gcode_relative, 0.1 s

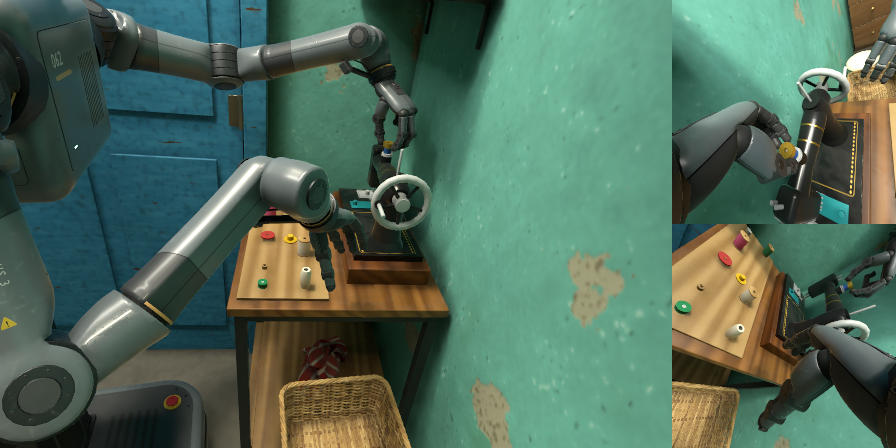R 519 -124 135, 30 -16 -94, 49 87 1, 96, tips 17 -13 122, 29 106 123, 6 107 125, -18 107 121. L 704 153 270, -1 1 -100, -56 83 1, 26, tips 18 -26 123, 25 -68 124, 6 -68 124, -13 -40 59. Base. Camera 332 -662 548, 26 82 -50, 96 -25 10

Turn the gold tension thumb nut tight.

T2 G91 G1 X0.2 Y-0.2 Z-0.6 A0.1 B0.1 C11.5 S25.4
T2 M100 (thumb) -1.2 0.2 -0.1
T2 M100 (index) 0.1 -1.0 0.0
T2 M100 (ring) 0.0 0.4 2.6
